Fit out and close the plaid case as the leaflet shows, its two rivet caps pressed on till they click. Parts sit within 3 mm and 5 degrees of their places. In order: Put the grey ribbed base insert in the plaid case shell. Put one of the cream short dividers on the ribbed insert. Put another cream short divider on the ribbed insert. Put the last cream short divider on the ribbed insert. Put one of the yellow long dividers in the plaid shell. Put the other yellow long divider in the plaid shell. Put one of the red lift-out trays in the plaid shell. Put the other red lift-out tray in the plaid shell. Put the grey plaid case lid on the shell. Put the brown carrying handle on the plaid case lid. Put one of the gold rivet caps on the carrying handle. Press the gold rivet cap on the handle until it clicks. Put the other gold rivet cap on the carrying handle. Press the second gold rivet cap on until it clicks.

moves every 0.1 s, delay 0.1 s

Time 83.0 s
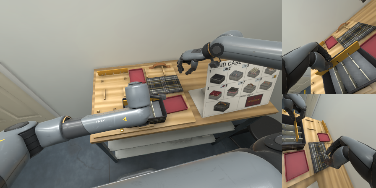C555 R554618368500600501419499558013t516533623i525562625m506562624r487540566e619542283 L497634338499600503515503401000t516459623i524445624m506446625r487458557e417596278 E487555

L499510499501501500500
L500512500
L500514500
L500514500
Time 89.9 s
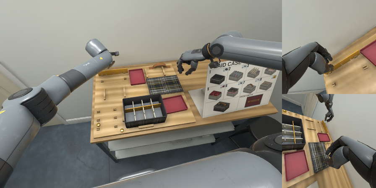C555 R554618368500600501419499558013t516533623i525562625m506562624r487540566e619543282 L449642406501600501517501402013t516468624i525439625m506439625r487459566e431577295 E487555

L499507501
hold
hold
hold
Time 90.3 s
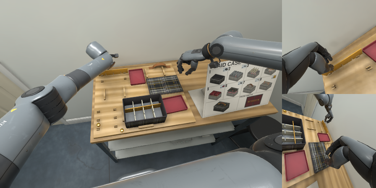C555 R554618368500600501419499558013t516533623i525562625m506562624r487540566e619543283 L448646407500600501517501402013t516468624i525439625m506439625r487459566e435578296 E487555

L500507500499500500500t501503500i500497500m500497500
L501514501
L502515500499500500500m500498500e531497504
L501510500t500501500e523495503
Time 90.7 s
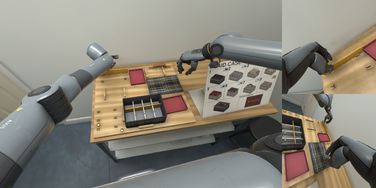C555 R554618368500600501419499558013t516533623i525562625m506562624r487540566e619543283 L448648407500600500518500402015t517469624i525437625m506437625r487459566e441578296 E487555

L499504501e512494501
L498499501501500500500e504498501
Le500500500
hold
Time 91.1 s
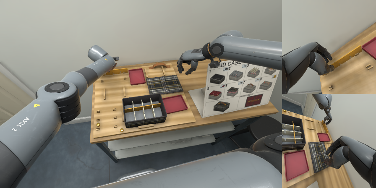C555 R554618368500600501419499558013t516533623i525562625m506562624r487540566e619542283 L448652407500600500517500402018t517470624i525436625m506436625r487459566e447576297 E487555

hold
hold
L500500500
L500500499
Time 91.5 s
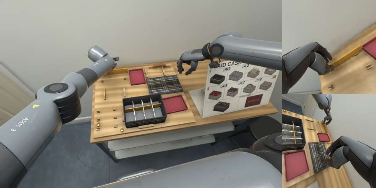C555 R554618368500600501419499558013t516533623i525562625m506562624r487540566e619543283 L449652407501600500517500402018t517470624i525436625m506436625r487459566e447576297 E487555

L500496499499500500500e481501500
L500488500e468499499
L499483501e471496499
L500484499e479496499
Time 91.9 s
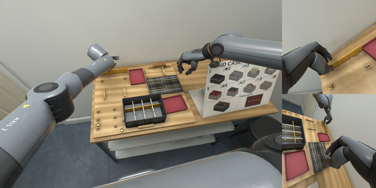C555 R554618368500600501419499558013t516533623i525562625m506562624r487540566e619542283 L448649407500600500517500402018t517470624i525436625m506436625r487459566e440575297 E487555

L500486499e485496499
L500488500e490495499
L500493500
hold
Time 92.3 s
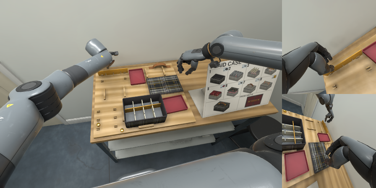C555 R554618368500600501419499558013t516533623i525562625m506562624r487540566e619542283 L449644407500600500517500402018t517470624i525436625m506436625r487459566e433574297 E487555

hold
hold
hold
R500505500e500505500 L500505500e500506499
R500513500e500513500 L500513500e500514499
